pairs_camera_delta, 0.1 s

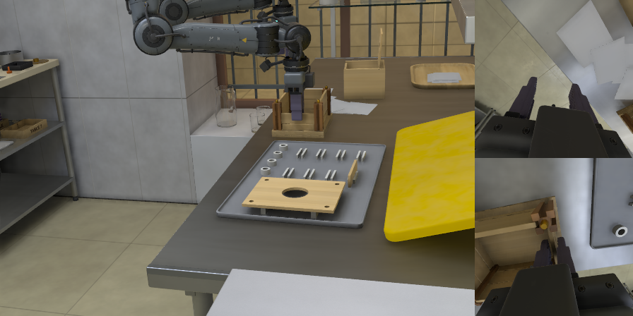R 163 -116 1643, 7 94 34, -27 34 -90, 14. L 161 -358 2068, 7 94 35, 40 29 -87, 56. Base. Camera 523, -7 -94 -34

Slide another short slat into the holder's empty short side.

R: position x=+0 y=+0 z=+0 grip=+11 | L: position x=+0 y=+0 z=+0 | base forward=+0 left=+0 turn_left=+0.0
